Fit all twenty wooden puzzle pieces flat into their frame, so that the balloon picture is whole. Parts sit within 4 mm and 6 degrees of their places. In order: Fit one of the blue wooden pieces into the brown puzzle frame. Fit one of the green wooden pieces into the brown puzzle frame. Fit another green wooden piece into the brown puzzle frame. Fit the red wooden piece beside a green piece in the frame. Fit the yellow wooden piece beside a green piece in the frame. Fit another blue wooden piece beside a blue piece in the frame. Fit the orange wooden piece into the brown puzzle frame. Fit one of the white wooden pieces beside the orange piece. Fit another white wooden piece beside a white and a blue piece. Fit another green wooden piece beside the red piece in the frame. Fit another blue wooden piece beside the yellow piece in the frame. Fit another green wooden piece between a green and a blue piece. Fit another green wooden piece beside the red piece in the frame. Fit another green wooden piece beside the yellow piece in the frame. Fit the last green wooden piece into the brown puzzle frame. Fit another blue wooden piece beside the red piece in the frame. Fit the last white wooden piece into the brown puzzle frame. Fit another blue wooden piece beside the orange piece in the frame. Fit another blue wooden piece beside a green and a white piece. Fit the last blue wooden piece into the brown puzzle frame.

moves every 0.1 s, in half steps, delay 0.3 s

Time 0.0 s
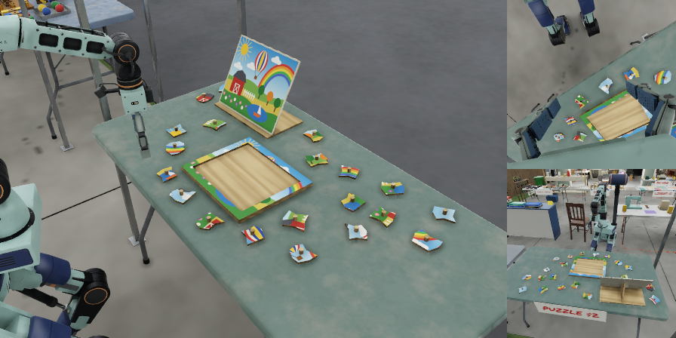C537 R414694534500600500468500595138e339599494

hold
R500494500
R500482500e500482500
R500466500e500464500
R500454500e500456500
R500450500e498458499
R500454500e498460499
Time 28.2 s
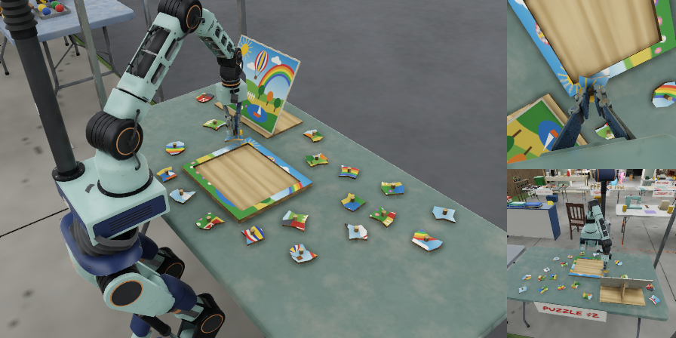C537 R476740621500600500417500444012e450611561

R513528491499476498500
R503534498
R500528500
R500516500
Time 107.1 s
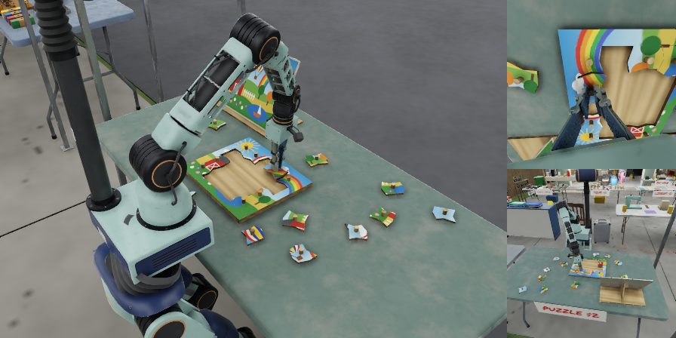C537 R509747579490599509438501422012e496613517

R500508500
R503508500
R503508500
R502506499
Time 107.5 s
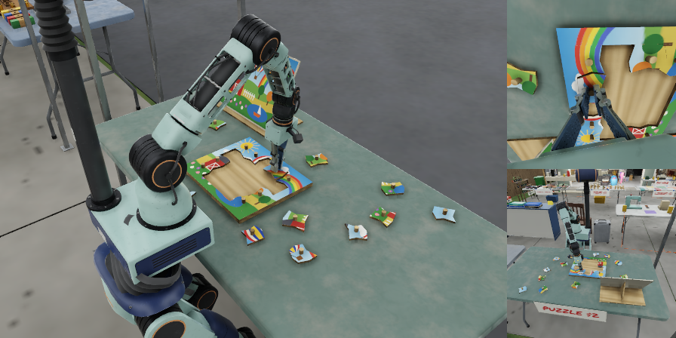C537 R509749579490599509437501422012e496614518

R502504499
hold
R500502500
R500500500
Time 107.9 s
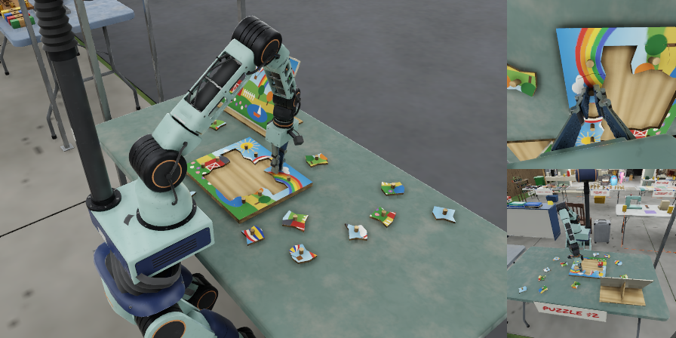C537 R510750579490599509437501422012e497615518

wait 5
R500500500500500500522
hold
hold
hold
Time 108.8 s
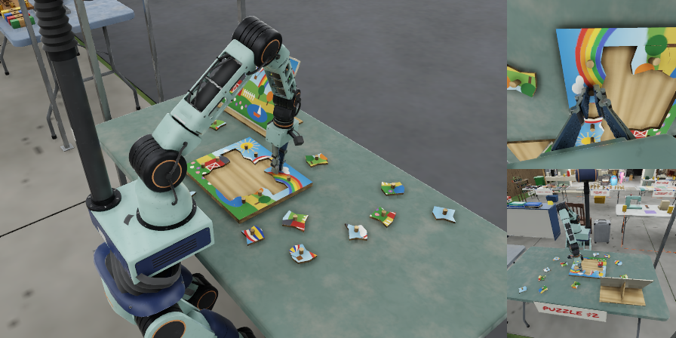C537 R510750579490599509437501422013e497615518

hold
hold
R498492501
R498478501
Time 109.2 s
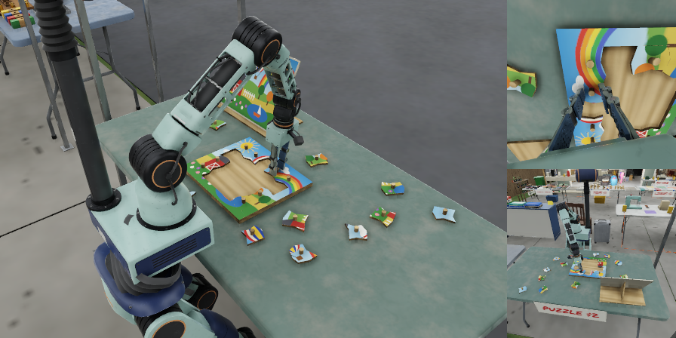C537 R510750579490599509437501422035e497615518

R497462492498506501500
R494448475494522502500
R488450448490540502500
R479464414487554502500
R475482391484564501500
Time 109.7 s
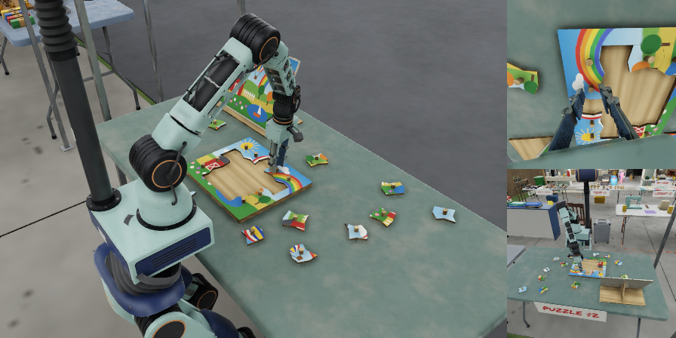C537 R509744578490599509434500425035e493609515

R471494381484570501500
R469500378484570501500
R469500375483570500500
R471500379482570498500
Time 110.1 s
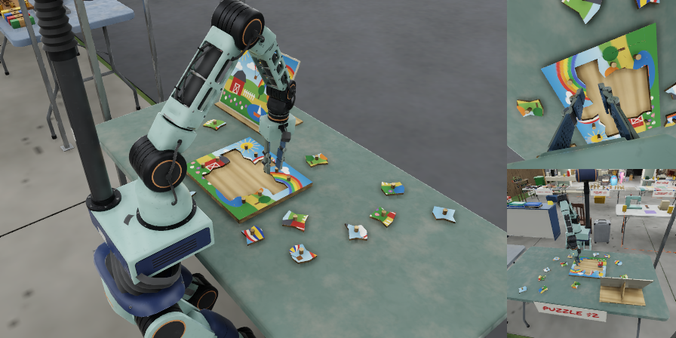C537 R505737559491600503409493460035e483598508

R471500379481570497500
R470500384482564495500
R475500401485556496500
R482502422488544496500
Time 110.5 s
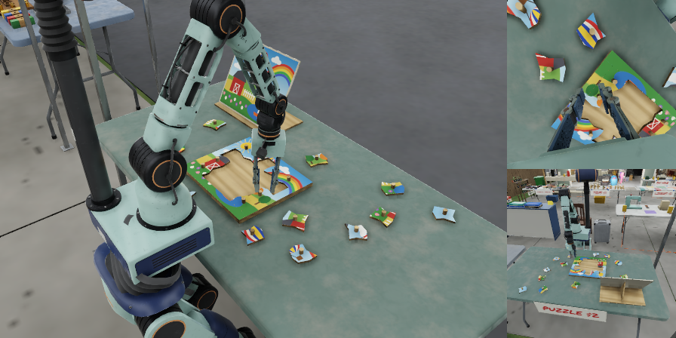C537 R497737532492600496401492513035e473590502

R487502443491532497500
R493500466493518497500
R497500485497508500500
hold
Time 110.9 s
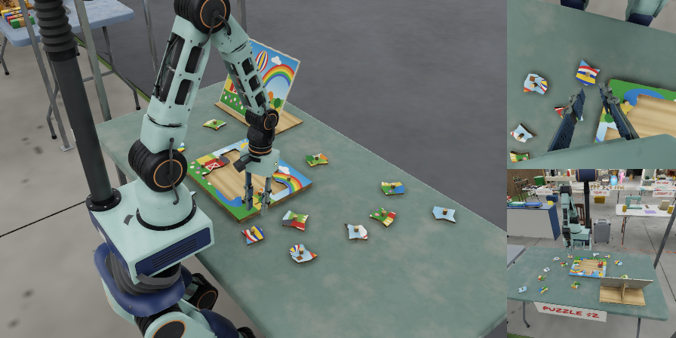C537 R492738512492599490414498550035e468587499

R500500500
hold
hold
R499518498
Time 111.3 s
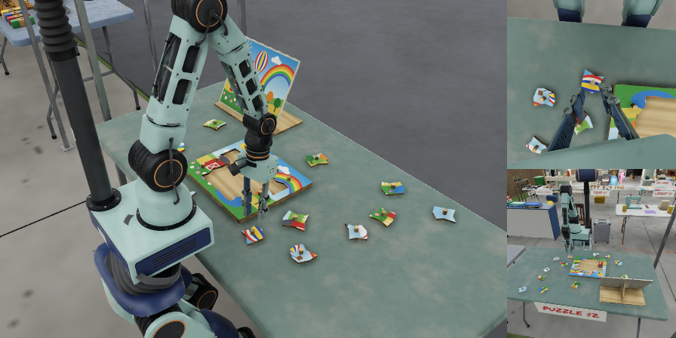C537 R491738509492599489417499556035e468587498

R498536497
R498550494
R495554493
R497548495
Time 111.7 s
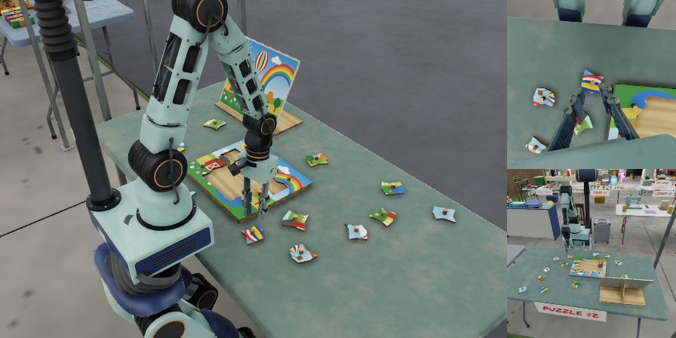C537 R491740509492599489417500556035e471589501

R498536497
R499518498
hold
hold
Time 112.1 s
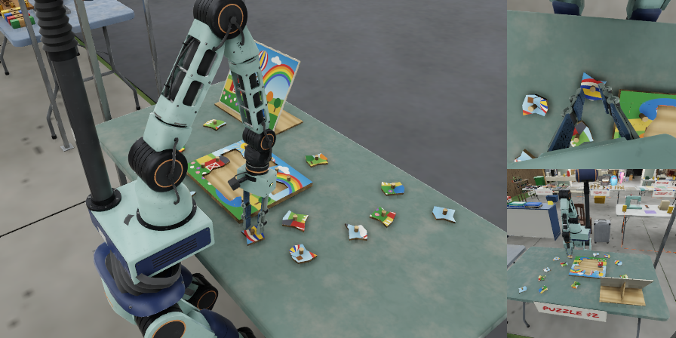C537 R490751508492599489417500556035e480596508

R500500500500500500466
hold
hold
hold
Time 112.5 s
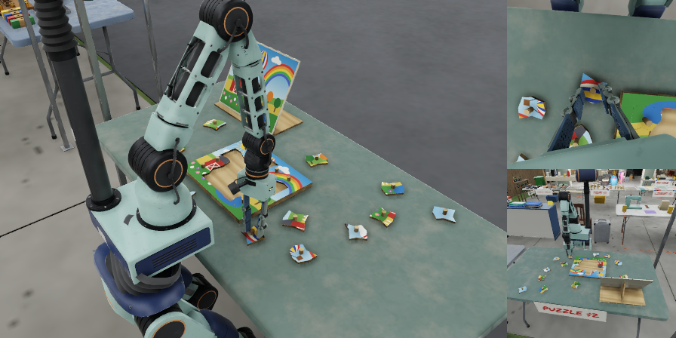C537 R490752507492599489417500556035e481596508

hold
hold
hold
hold
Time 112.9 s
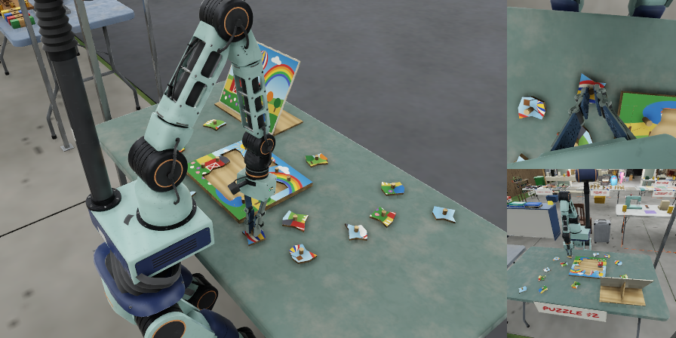C537 R490752507492599489417500556013e481596508

R500484500500498500500
R501468504500494500500
R500452522502478499500
R503448547504462499500
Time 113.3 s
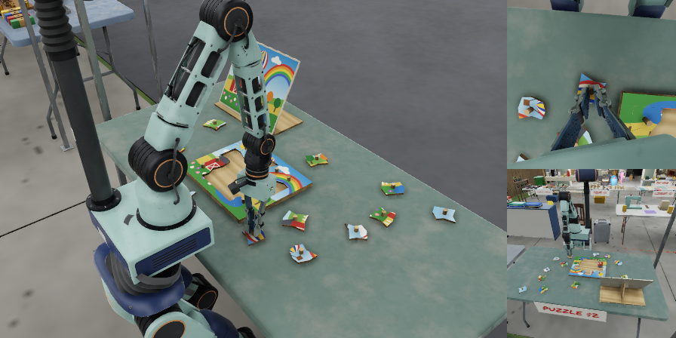C537 R490752507492599489417500555013e480595507

R507458580504446499500
R510476605503436500500
R511490621503432500500
R511496624504432499500
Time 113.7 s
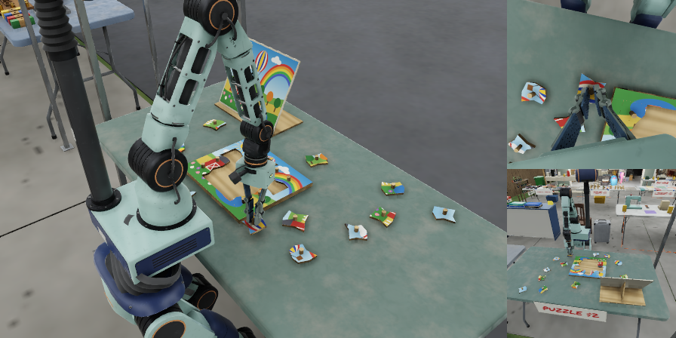C537 R491742514495599490407499538013e470589503

R511500624503432498500
R510500627503432498500
R510500627503432498500
R511500624500432497500
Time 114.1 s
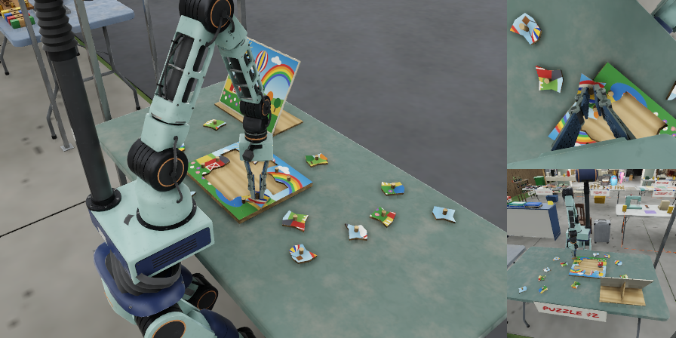C537 R494739540500599490401499487013e471594513

R511500624500432497500
R510500620500434497500
R509500604499444496500
R508500585499454496500
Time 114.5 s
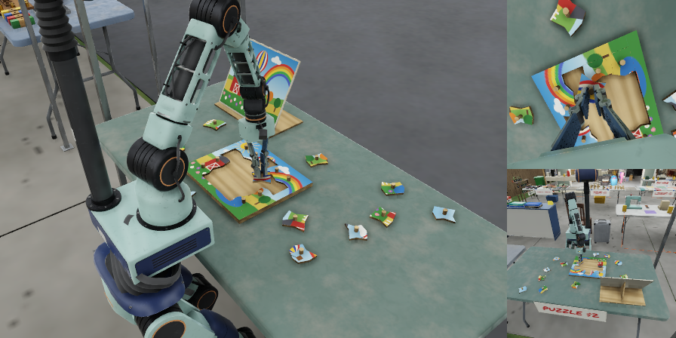C537 R497740567506599491420500440013e475602524

R506506561499464498500
R505516538499476498500
R503528518502488499500
R501532504502496499500
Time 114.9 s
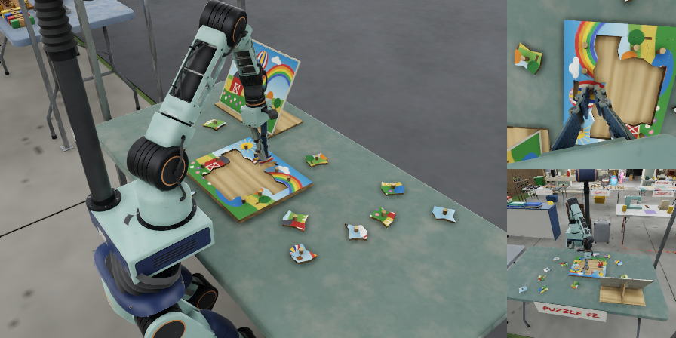C537 R499740589511599493450500413013e478610532

R499528498
R500516500
hold
hold
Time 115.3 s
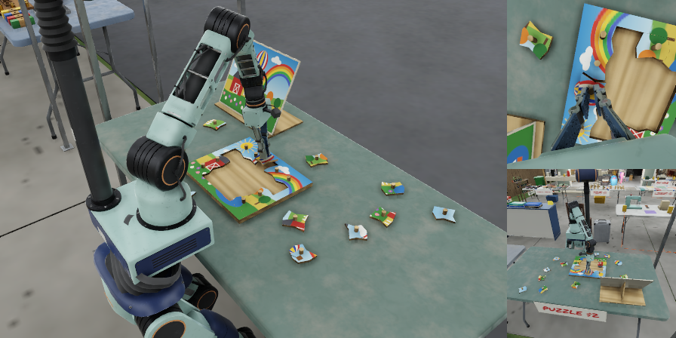C537 R499746592512599494458499409013e479614535

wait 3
R500502500
R500506500
R500508500
R500510500
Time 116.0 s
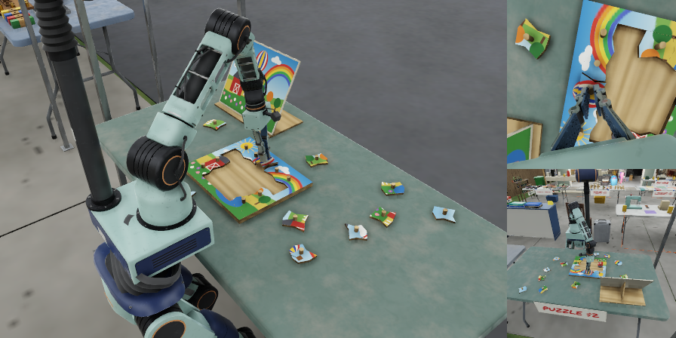C537 R499747592512599494457500410013e479615536

R501508502
R501508502
R503506500
R503506500
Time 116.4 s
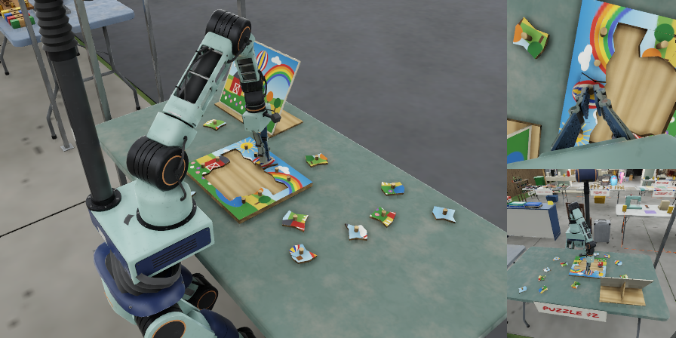C537 R499749592512599494457499410013e479616536

R500504500
R500504500
hold
R500500500
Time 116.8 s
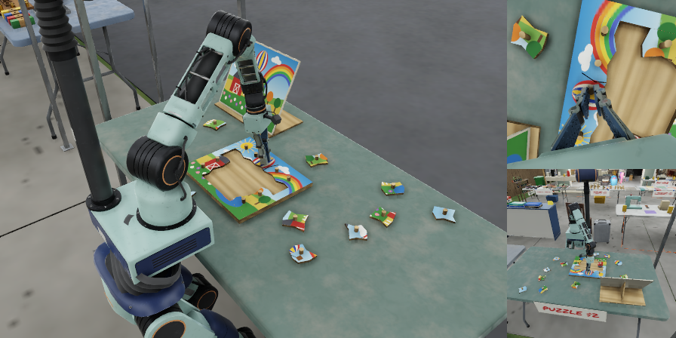C537 R500750592512599494457500410013e480617537

hold
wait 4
R500500500500500500522
hold
hold
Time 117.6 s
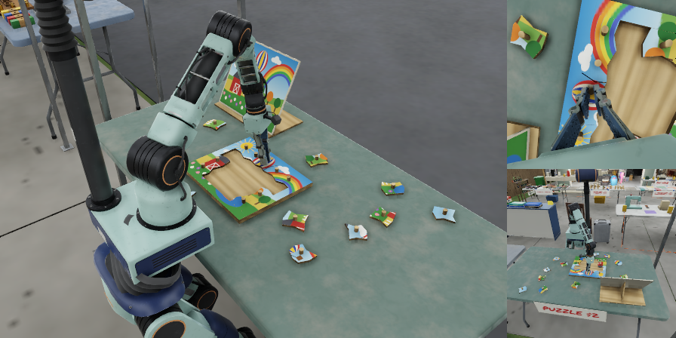C537 R500750592513599494457500410013e480617537

hold
hold
R500490500
R500476500
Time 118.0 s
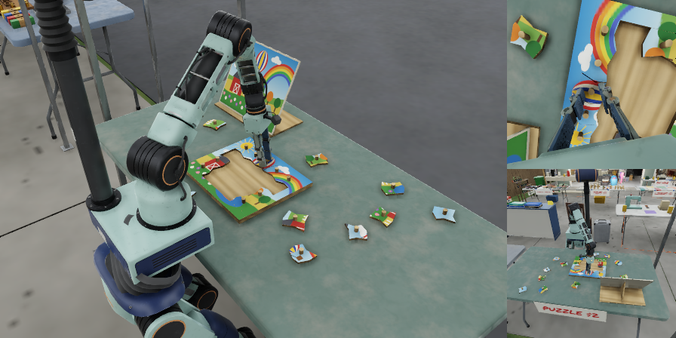C537 R500750592513599494457500410035e480617537

R511458492501506502500
R527444479503518500500
R551450462506528501500
R576470445506536501500
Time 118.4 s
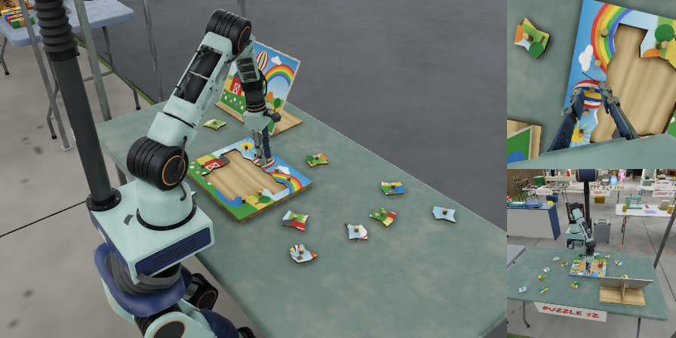C537 R500745592512599494456500410035e479614534

R594488429505540504500
R601496425505542504500
R599500426504542502500
R599502429506542501500
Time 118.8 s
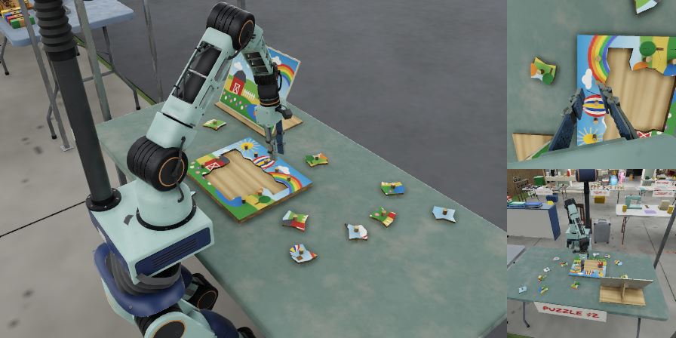C537 R515738580510599495435503424035e484608524

R599500429506542501500
R601500425504542502500
R599500426504542502500
R598500427504542502500
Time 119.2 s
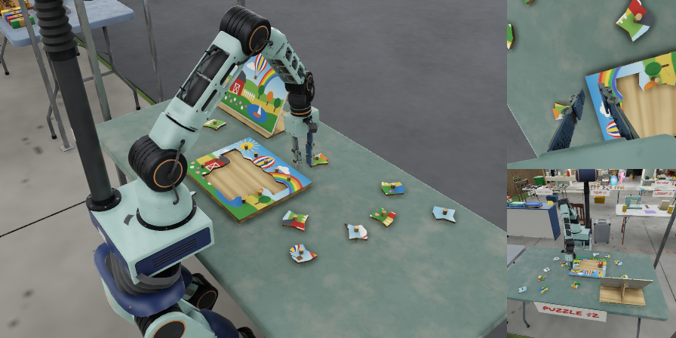C537 R537738564507600497414504449035e492608515

R599500426504542502500
R599502426504542502500
R598500427502542503500
R599498429502542503500
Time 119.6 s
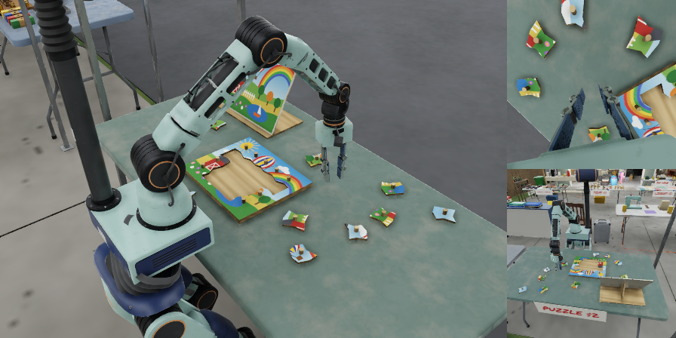C537 R558738547504600498402503479035e502613506

R589500435503538500500
R578502441503532500500
R558500457501524502500
R542500469500518500500
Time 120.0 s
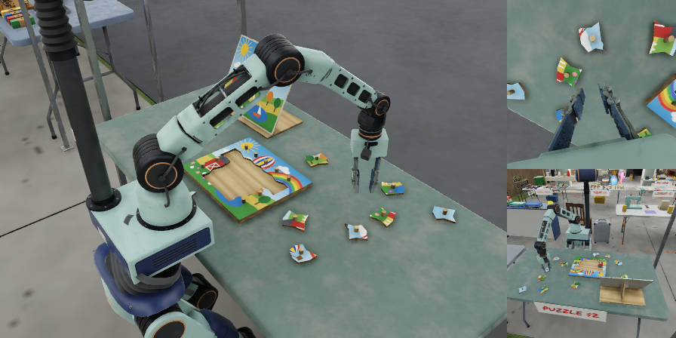C537 R579738531501600499400501509035e511621499

R525500483500510500500
hold
hold
hold
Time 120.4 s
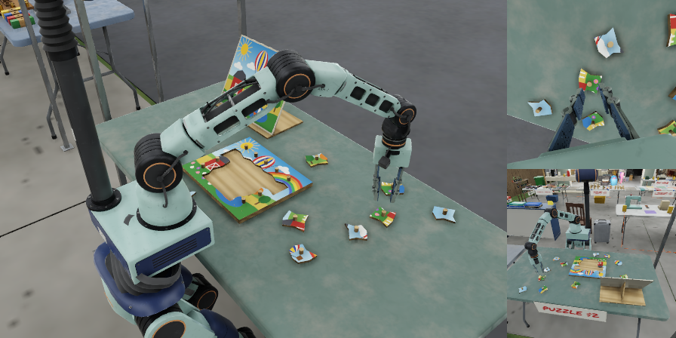C537 R588738524500600500403500523035e515627496

hold
R500504500
R500518500
R500536500
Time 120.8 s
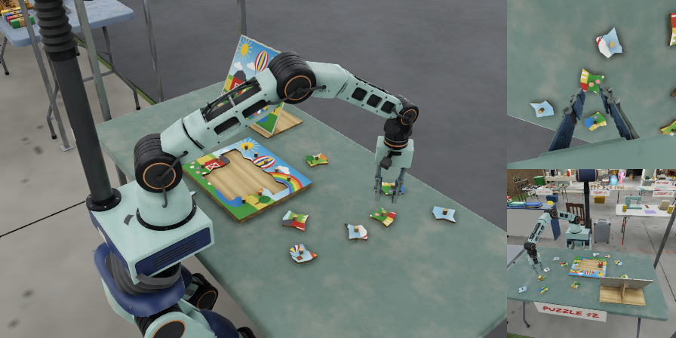C537 R588738524500600500403500523035e515627496

R501552502
R501558502
R500550500
R500536500
